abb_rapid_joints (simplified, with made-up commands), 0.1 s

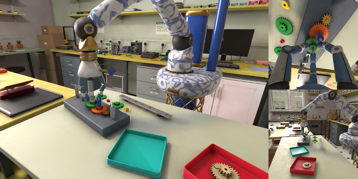R joints 10 45 -10 82 8 54 -8, 579 -154 78, -1 0 -100, 97 -24 -1, 28, tips 0 -23 146, 19 10 146, -19 10 145. Torso joints 567. Camera 945 296 327, -77 -53 -36, -57 82 1
MoveAbsJ [10.4,44.9,-9.5,81.9,8.3,54.4,-8.3], v10, fine, tool0;
g_MoveTo 28.0;
Set_thumb [0.0,-22.8,146.0];
Set_index [19.1,9.5,146.1];
Set_middle [-19.2,10.3,145.3];
Set_torso [567.2];

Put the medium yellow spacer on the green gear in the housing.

MoveAbsJ [10.3,42.5,-9.8,80.9,7.9,57.8,-7.9], v150, fine, tool0;
g_MoveTo 31.1;
Set_thumb [0.0,-23.7,146.0];
Set_index [21.0,11.7,146.1];
Set_middle [-20.2,11.3,146.3];
